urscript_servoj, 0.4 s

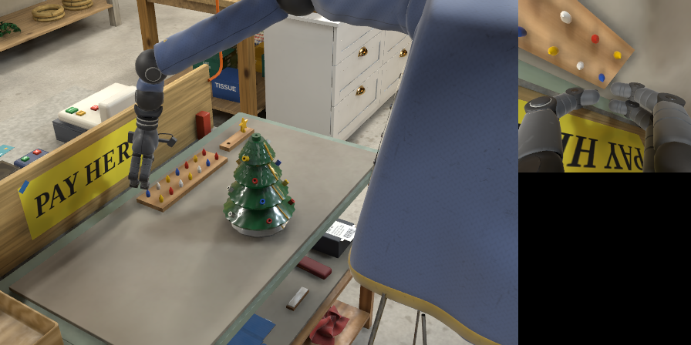R joints 85 25 -115 65 -51 13 15, 964 -178 75, 8 21 -97, -50 86 14, 15, tips 0 -19 159, 15 18 160, -15 18 160. Torso joints 864. Base. Camera -152 899 1070, 46 -70 -54, -85 -53 -3
servoj([1.4920, 0.4429, -2.0102, 1.1319, -0.8977, 0.2198, 0.2597])
rq_move(231)
set_thumb([0.000, -0.019, 0.159])
set_index([0.015, 0.018, 0.160])
set_middle([-0.015, 0.018, 0.160])
set_torso([0.864])
set_base([0.000, 0.000, 0.0000])

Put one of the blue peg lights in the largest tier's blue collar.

servoj([1.4671, 0.4387, -2.0087, 1.1139, -0.8734, 0.2060, 0.2486])
set_middle([-0.015, 0.018, 0.161])
set_base([0.000, 0.000, 0.0002])
